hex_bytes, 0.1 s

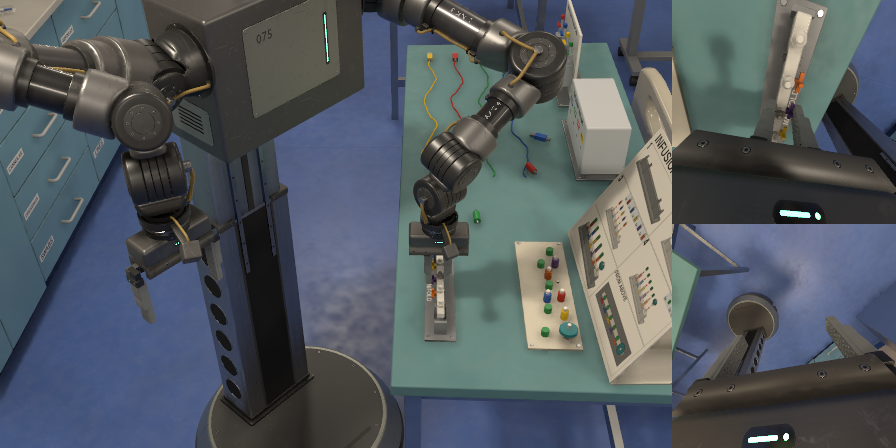R -269 796 874, 0 100 0, -71 0 -71, 110. L 136 1081 1197, 0 100 0, -100 0 8, 23. Camera 1138, -4 62 79, 100 6 0

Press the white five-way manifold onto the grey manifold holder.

800800800800800800000801800817800800800FF2
